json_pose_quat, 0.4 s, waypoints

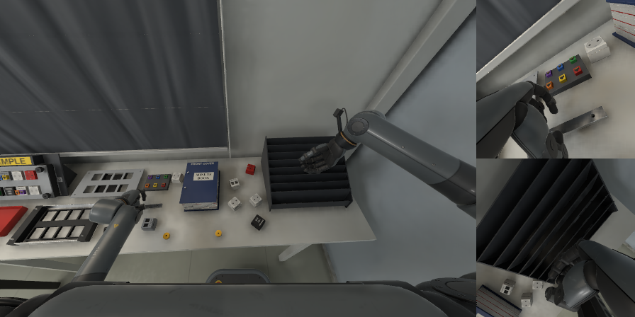R 500 -250 253, -3 87 -50, 2 -50 -87, 13, tips 17 32 123, 25 62 125, 6 61 125, -14 62 121. L 427 438 23, 0 -1 -100, -95 -31 0, 16, tips 17 -23 107, 26 -69 109, 6 -44 75, -13 -40 67. Base. Head 0 50. Camera 127 0 722, 64 0 -77, 0 -100 0
{"right": {"position": [0.500, -0.250, 0.253], "rotation": [0.502, -0.865, -0.015, 0.009], "gripper": 0.013, "thumb": [0.017, 0.032, 0.123], "index": [0.025, 0.062, 0.125], "middle": [0.006, 0.061, 0.125], "ring": [-0.014, 0.062, 0.121]}, "left": {"position": [0.427, 0.438, 0.023], "rotation": [0.001, 0.810, -0.587, 0.003], "gripper": 0.016, "thumb": [0.017, -0.023, 0.107], "index": [0.026, -0.069, 0.109], "middle": [0.006, -0.044, 0.075], "ring": [-0.013, -0.040, 0.067]}, "base": [0.000, 0.000, 0.000], "head": [-0.002, 0.880]}

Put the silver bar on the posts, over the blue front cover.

{"right": {"rotation": [0.502, -0.865, -0.015, 0.008], "gripper": 0.014, "index": [0.024, 0.062, 0.125]}, "left": {"position": [0.427, 0.438, -0.001], "rotation": [-0.001, 0.809, -0.587, 0.006], "gripper": 0.017, "thumb": [0.018, -0.023, 0.107], "index": [0.027, -0.069, 0.109]}}
